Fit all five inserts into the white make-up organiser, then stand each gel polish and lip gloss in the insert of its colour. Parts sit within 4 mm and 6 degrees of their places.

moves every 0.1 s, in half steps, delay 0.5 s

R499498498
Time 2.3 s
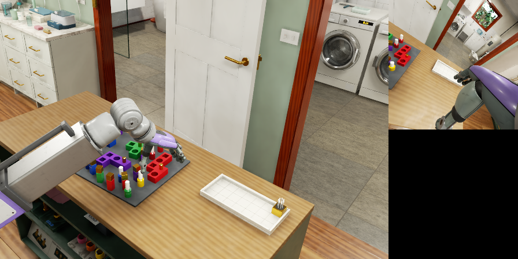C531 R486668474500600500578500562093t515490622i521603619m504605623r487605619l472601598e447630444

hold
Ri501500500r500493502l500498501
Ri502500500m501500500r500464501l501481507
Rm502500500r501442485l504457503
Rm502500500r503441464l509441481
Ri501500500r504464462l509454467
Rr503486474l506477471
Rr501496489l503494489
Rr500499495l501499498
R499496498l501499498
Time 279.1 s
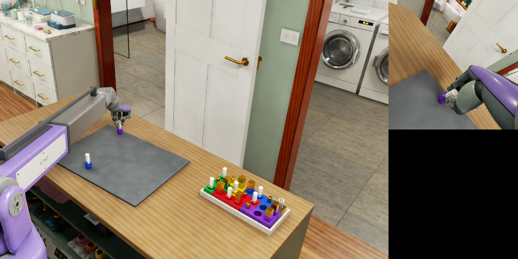C531 R425732633500600500536500593009t515535622i523560622m506559623r492531576l482531569e415678581

R542422458499504498500r500499496l501500497
R559432444500506500500t501513496r500499496l501500497
R569450435501506502500t501514495i499494499m499492497r500499496l500500498
R577466427500506500500i499493498r500500496
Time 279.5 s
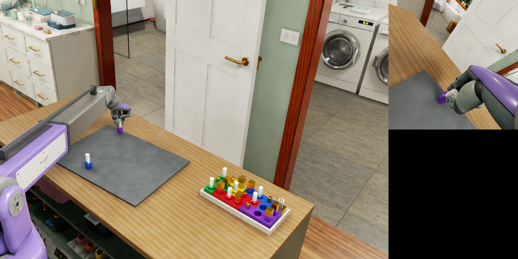C531 R426728633500600500536500593008t515535622i523559622m506558623r492530572l483530563e416673580

R580480425500506500500m499492496l500501499
R582488424500508500500r499500497
R582494424500508500500
R580496422499508498500
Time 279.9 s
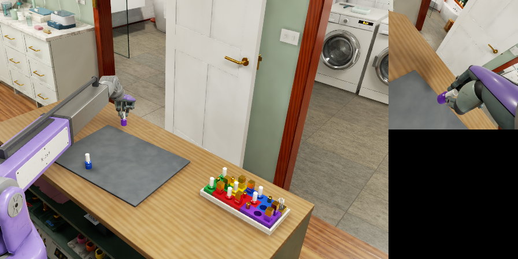C531 R435713624500600500539500592008t515535622i523559622m507558623r492529567l484530559e425661570

R580498422499506498500
R580498422500506500500
R582496424500508500500
R580496425499508498500
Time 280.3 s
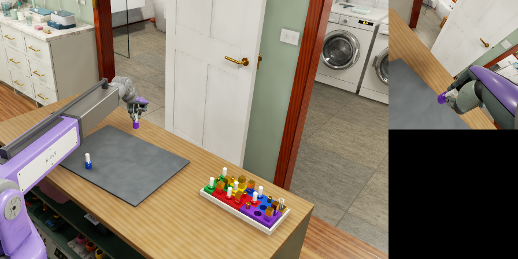C531 R452710609500600501544499590008t515536622i523558622m506558622r492529564l483531557e438659556

R582496424499508498500
R580498422500506500500
R579498424500506500500t500514495
R580498425500508500500
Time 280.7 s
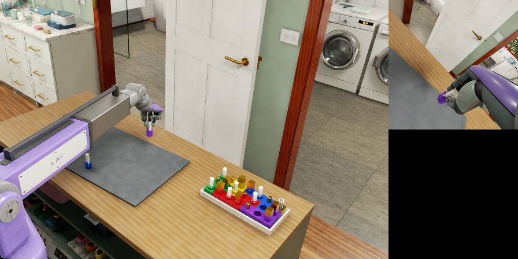C531 R469710593500600501548499588007t515536622i523558622m506558622r492528564l483531557e450659541

R580496425497508499500
R580496422497506499500
R580496422500506500500
R582498424500508500500
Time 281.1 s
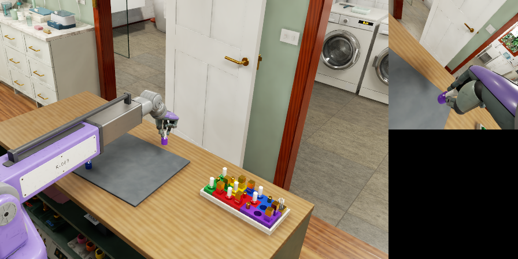C531 R486710577500600501552499585007t515536622i523558622m506558622r492528564l483531557e463659528

R582498424499508498500
R579498424499508498500
R579496424500508500500
R580496422500506500500
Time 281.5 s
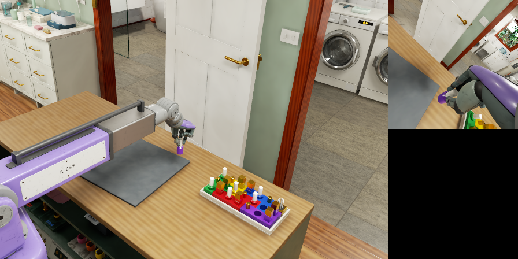C531 R503710562500600500556500583008t515536622i523558622m506558622r492528564l483531557e477659515

R582498424500506500500
R582498424499508498500
R580498422499508498500
R579496424500508500500
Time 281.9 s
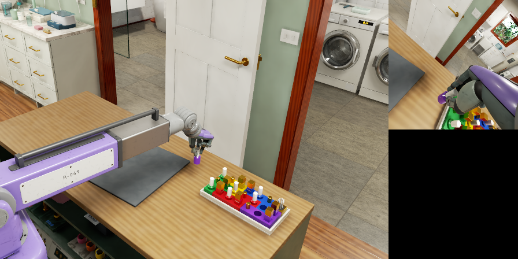C531 R520710546500600500561500579007t515536622i523558622m506558622r492528564l483531557e490659503

R580496425500506500500
R582498424499506498500
R579498424499508498500
R577498425499508498500
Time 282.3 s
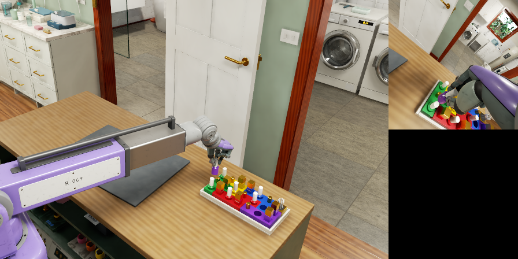C531 R538710530500600500565500576007t515536622i523558622m506558622r492528564l483531557e504659490

R573496430502506499500
R563498439502506499500
R545498456
R527498472
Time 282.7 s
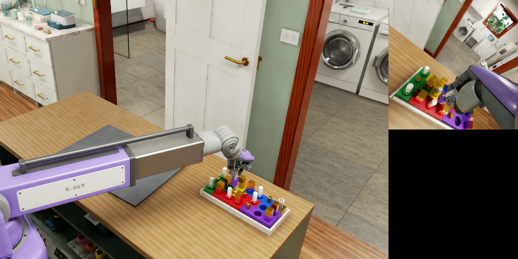C531 R555710515500600500568500573007t515536622i523558622m506558622r492528564l483531557e518659478

R513496487499502498500
hold
Rt499513495
R497498499
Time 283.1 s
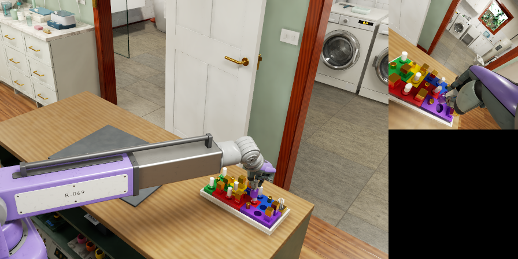C531 R569710502500600501572499570007t515536622i523558622m506558622r492528564l483531557e529659468

hold
hold
hold
R496498501
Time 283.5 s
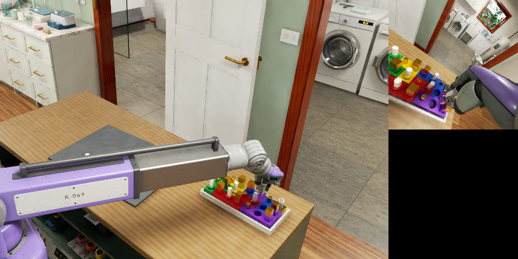C531 R572710499500600501572499569007t515536622i523558622m506558622r492528564l483531557e531659467

Rt501511496i499495499l501500500
Rt501509497i499496499m500493497
hold
hold
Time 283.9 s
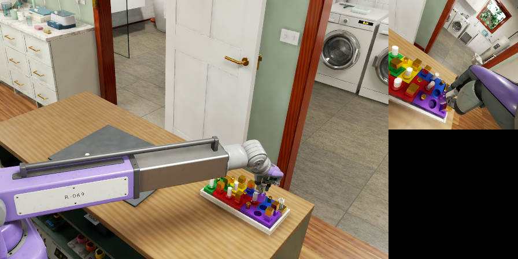C531 R572710499501600500572499569007t513536622i523558622m506558622r492528564l483531557e531659468

R498510497501500502500
R499526496502500503500
R499546496
R498560497
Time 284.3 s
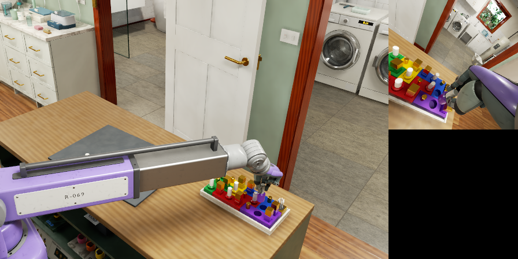C531 R571710499501600500572499569008t513535622i523558622m506558622r492528564l483531556e530659468

R498560497
R499548498502500499500
R499538498
R499532498
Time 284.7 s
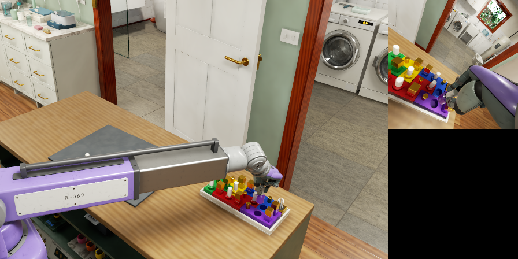C531 R571714499499600501572500569008t513535622i523558622m506558622r492528564l483531556e531664467

R499528498t502510497
R499520498
R497510499
hold
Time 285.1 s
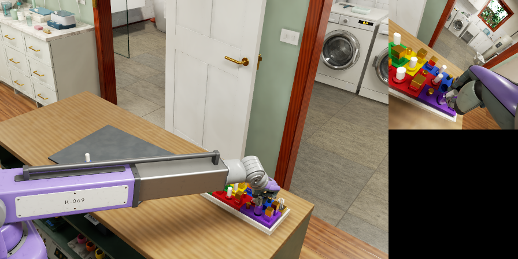C531 R571726499499600502572499569008t513535622i523558622m506558622r492528564l483531556e531673467

Rt502511496
Rt502513496i499495499m500493497
Rt502514495m500492497
Rt501507497i500497499m500496498
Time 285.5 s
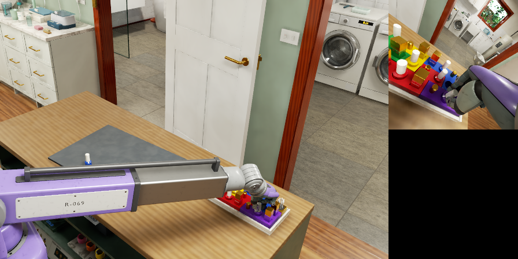C531 R571731499499600502572499569008t514535622i523558622m506558622r492528564l483531556e531678467

Rt500499500i501500500m499500500r500500501l501500500
Ri500501500m500501500r500500501l501500500
Rt500499500m500501500r500500499l500500501
Ri499501500m500501500r500500499l499500500
Rt500499500i500502500m500501500
Rt500495500i500506501m500505500r500500501l500500501
Ri500508501m500509500r500501505l501500505
Rt501496500i500505500m500506500r500501506l500501509
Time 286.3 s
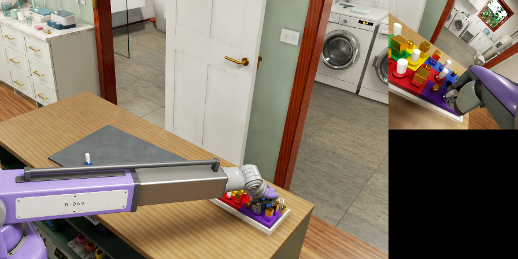C531 R571732499499600502572499569011t514533622i523559622m506559623r492528564l483531556e531678467

Rr499503507l500501506
Rt501500500r499502507l500500506
Rr499501506l501500505
R499490498r500500504l500501505
R499476498l500502504
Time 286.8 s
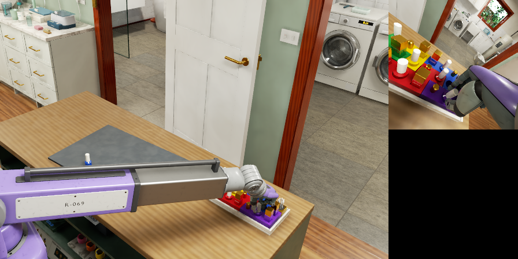C531 R571732499499600502572499569022t514529622i523566623m506566623r492529568l482530559e531678467

R494458499r500500501l500501502
R489442502l500501502
R468442514
R438458527500498500500
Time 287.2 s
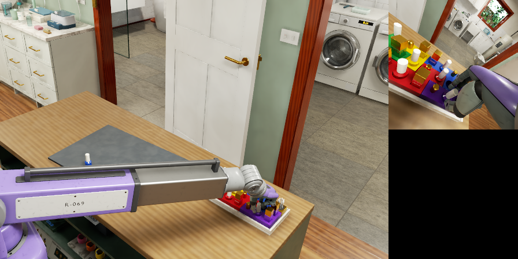C531 R571732499499600502572499569024t515528622i523567623m506567623r491531576l482531567e531677467

R413476539
R401488542
R396496545500498500500
R396498545
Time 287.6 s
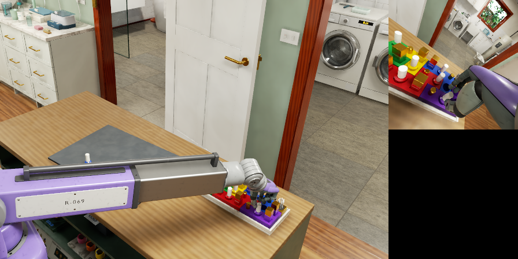C531 R570723500499600502572499569024t515528622i523567623m506567623r491531578l482532570e528669468

R396498545
R396498545499498503500
R397498544
R397498544500498500500
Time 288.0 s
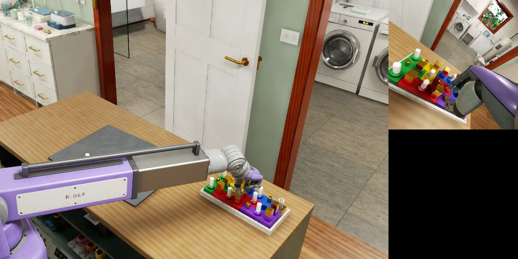C531 R552718508500600502572499570024t515528622i523567623m506567623r491531578l482532570e510666474

R396498543500498500500
R393498542
R395498541501498502500
R397498540500498500500
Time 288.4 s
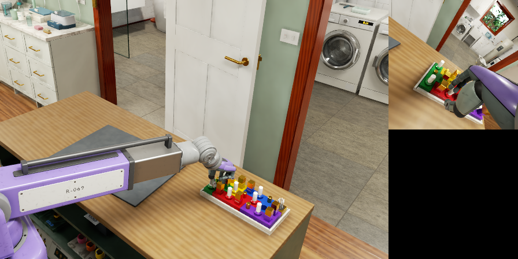C531 R530718518499600501571500571024t515528622i523567623m506567623r491531578l482532570e490666482

R397498540500498500500
R395498541
R394498539501496502500
R395498537
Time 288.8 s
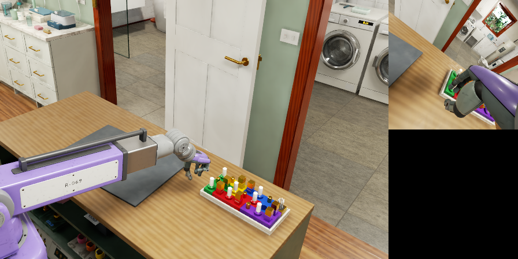C531 R508718527500600501570500571024t515528622i523567623m506567623r491531578l482532570e470666488

R395498537
R393498538498498501500
R393498538
R393498535
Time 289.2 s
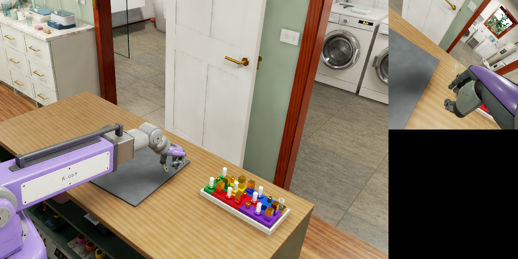C531 R486718536500600501570499572024t515528622i523567623m506567623r491531578l482532570e452665494

R395498534501498502500
R395498534
R395498534501498502500
R394498532
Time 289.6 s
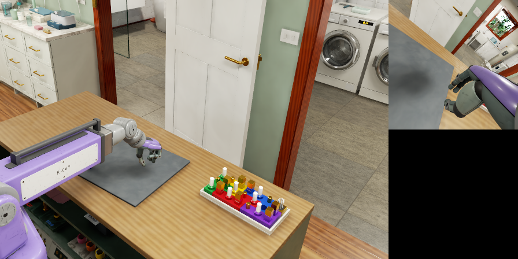C531 R463718544500600500568500573024t515528622i523567623m506567623r491531578l482532570e433665500

R392498533498498501500
R392498533498496501500
R397498533
R408500528
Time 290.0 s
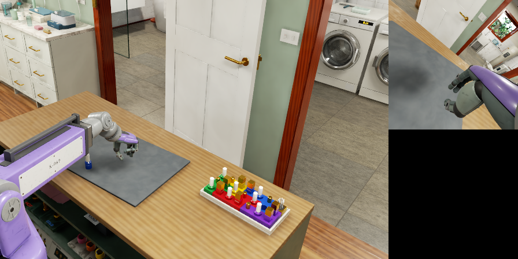C531 R441718552500600500568500574024t515528622i523567623m506567623r491531578l482532570e415665505

R430504520
R454510514
R476508507
hold
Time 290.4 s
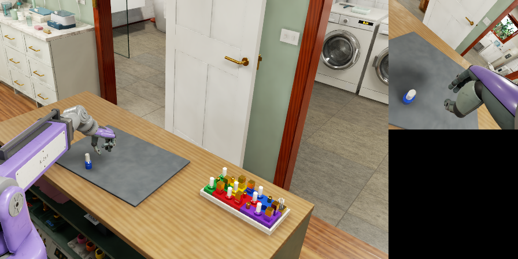C531 R418718559501600500566500575024t515528622i523567623m506567623r491531578l482532570e398665512

R499500498
hold
hold
hold
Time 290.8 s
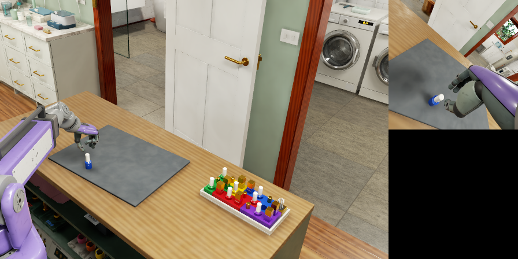C531 R405720564500600500566500575024t515528622i523567623m506567623r491531578l482532570e389666515

hold
R503498498
R506498498
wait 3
R501514497
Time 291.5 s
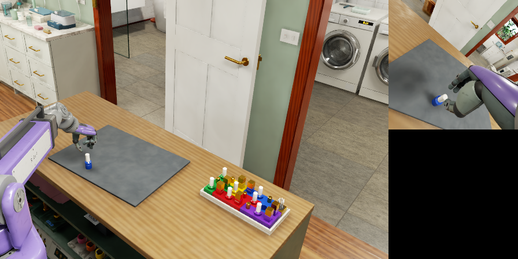C531 R404720564500600500566500575024t515528622i523567623m506567623r491531578l482532570e389666515

R500530500
R500544500
R500550500
R502542499
R502528499
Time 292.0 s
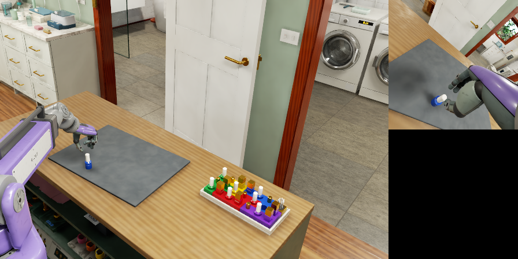C531 R405720564500600500566500575024t515528622i523567623m506567623r491531578l482532570e389667515

R502512499
hold
hold
R501498497t500503499i501501500m500499500
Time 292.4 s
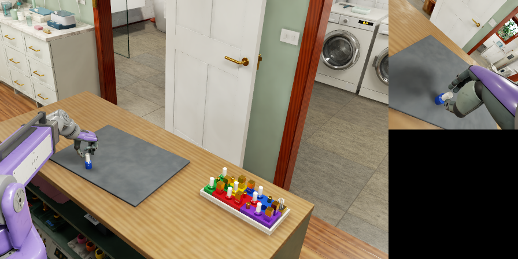C531 R405730564500600500566500575024t515528622i523567623m506567623r491531578l482532570e389675516

Rt500506499i501498500m500496500
Rt500505500
Rt500504500m500496500
Rt500503500i500497500m500496500
Rt500504500m500496500
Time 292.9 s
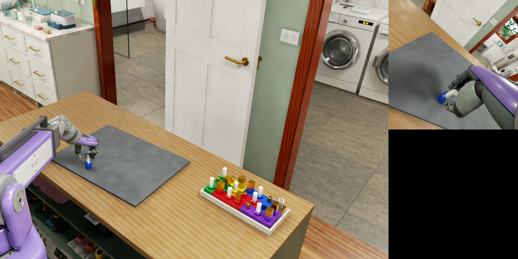C531 R405732564500600500566500575023t515529622i523567623m506567623r491531578l482532570e389677516

Ri500497500m500496500
Rt500498500i500497500m501500500
hold
Ri500497500
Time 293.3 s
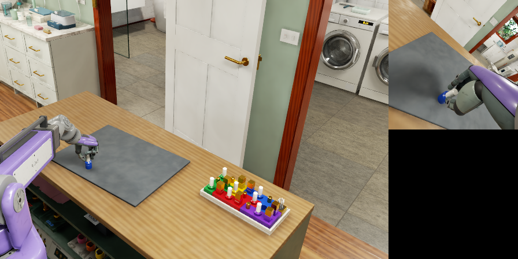C531 R405732564500600500566500575014t515534622i524564623m506562623r491531578l482532570e389677516

Ri500495499
Ri500495499
Rt500502500i499499500m499499500
Rt501508498i499499500m499497499r500500498l501500499
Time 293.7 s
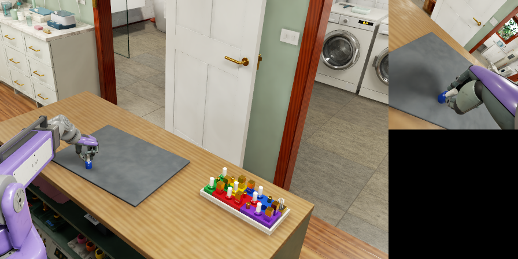C531 R405732564500600500566500575012t515533622i524561623m507561623r491531578l482532570e389677516

R502496499t501509497i499498499r500499496l501499496
R502484499m500497499r500499496
R505466497t501507498i499494499m500496499r500499496l501499496
R517440493t501508497i499493498m500495498r500499496l502500496
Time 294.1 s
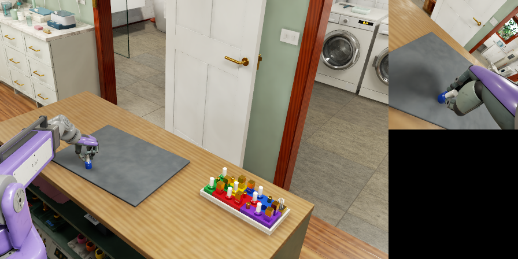C531 R405732564500600500566500575012t515532622i524557622m507560623r491531578l482532570e389677516

R534422487502502499500t501509497r500499496l502500496
R558424478502504499500t501510497r500499496l501500496
R579436471500508500500t501512496i498493498m500495498r500499496l500499496
R596454467500508500500t501514495r500499496l500499496
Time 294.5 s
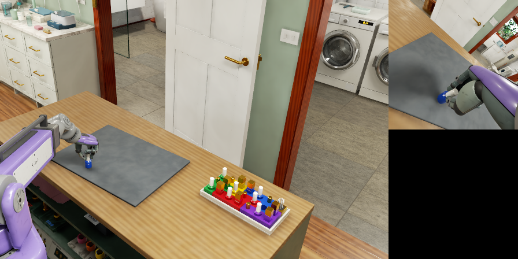C531 R405729564500600500566500575009t515535621i524559622m506559623r491530575l482531566e390674516

R605468466500508500500i498492498m500494498r500499496l500500497
R608482464500510500500t502514495m500494497r500500496
R608492464500510500500r500500496
R607496462499510498500
